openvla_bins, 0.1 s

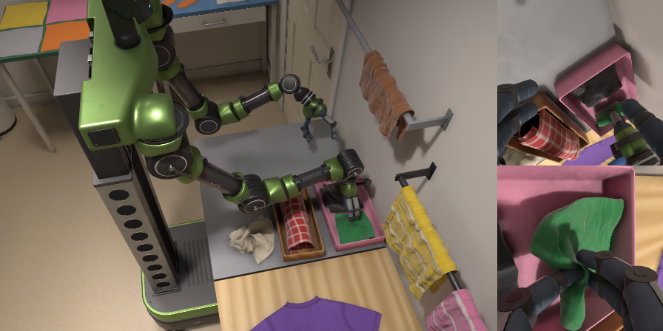R 373 179 1526, 21 93 32, 10 30 -95, 0, tips 0 -7 145, 12 5 147, -12 6 147. L 279 -112 1622, 29 86 43, 84 -1 -54, 80, tips 0 49 145, 12 -48 147, -12 -49 147. Base. Camera 1397, -3 -61 -79

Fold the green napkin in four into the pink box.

128 127 132 131 127 127 0 128 128 128 128 128 128 128 128 128 128 128 128 128 128 128 162 128 128 128 128 128 128 128 128 128 128 128 128
